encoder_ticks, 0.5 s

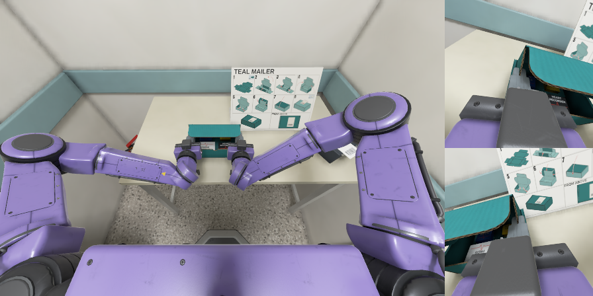R joints 109 18 46 124 -132 -112 173, 525 -70 119, 98 -3 -22, -4 -100 -5, 2. L joints 93 42 57 130 -151 -106 151, 526 132 118, 97 5 -24, 6 -100 5, 2. Torso joints 703. Base. Head 0 55. Camera 122 0 609, 57 0 -82, 0 -100 0
3283,2248,2567,3460,550,778,4012,2,3110,2530,2699,3526,330,842,3767,2,703,0,0,2048,2048,2674

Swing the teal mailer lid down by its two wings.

3285,2249,2567,3463,554,781,4007,19,3112,2530,2697,3528,324,846,3767,0,703,0,0,2048,2048,2674
